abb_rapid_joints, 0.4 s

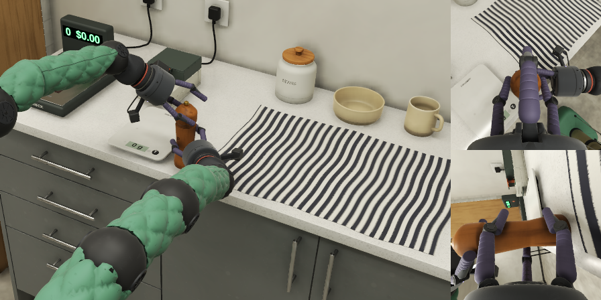R joints 1 70 19 38 99 37 105, 873 27 973, 71 68 -18, 24 -47 -85, 65. L joints -4 68 3 31 22 46 -31, 870 17 1068, 52 -57 -64, -42 -82 38, 64. Torso joints 245. Camera -376 -650 1914, 75 35 -56, 45 -89 5
T_ROB_R: MoveAbsJ [0.6,69.8,18.8,37.5,98.8,36.7,104.6], vmax, fine, tool0;
T_ROB_R: g_MoveTo 65.0;
T_ROB_L: MoveAbsJ [-4.1,68.3,2.8,30.7,22.3,46.1,-30.5], vmax, fine, tool0;
T_ROB_L: g_MoveTo 63.6;
Set_torso [245.0];

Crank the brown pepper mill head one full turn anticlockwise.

T_ROB_R: MoveAbsJ [0.6,69.9,18.8,37.4,99.0,36.8,104.5], vmax, fine, tool0;
T_ROB_R: g_MoveTo 40.8;
T_ROB_L: MoveAbsJ [-7.5,56.7,10.9,44.6,5.9,24.7,-4.3], vmax, fine, tool0;
T_ROB_L: g_MoveTo 53.7;
